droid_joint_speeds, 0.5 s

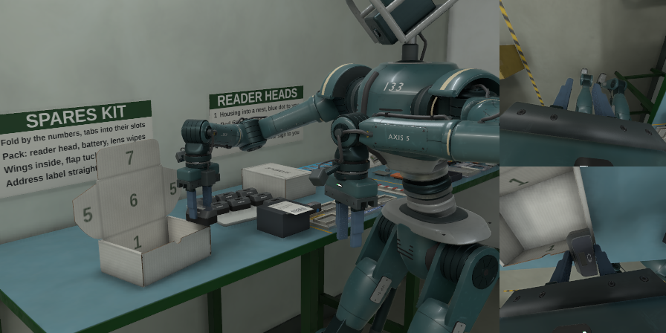R joints 60 39 -57 92 -113 102 -74, 499 -220 929, 0 0 -100, -89 -46 0, 40. L joints 88 63 -90 131 88 -89 69, 341 223 981, 0 -1 -100, 0 -100 1, 36. Torso joints 425. Base. Camera 896 1050 1346, -38 -90 -22, -92 39 -2

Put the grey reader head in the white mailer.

[0.00, -0.01, 0.00, -0.01, 0.00, 0.00, 0.00, 0.67, 0.00, 0.00, 0.00, -0.01, 0.00, 0.00, -0.01, 0.67, 0.000, 0.016, 0.008, 0.010]
